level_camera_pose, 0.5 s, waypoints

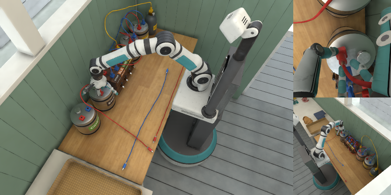R -312 1163 754, -10 99 -1, -6 0 100, 37, tips 0 -26 146, 104 -34 137, 16 22 147, -15 22 146, -112 -36 129. Base. Camera 1395, 0 86 51, 100 0 0
R422791439490599499494500600037t500500500i500500500m500500500r500500500l500500500 B500500500

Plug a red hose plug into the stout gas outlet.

R422791439490599499494500600027t500505500i509497493m497496500r502496500l499500500
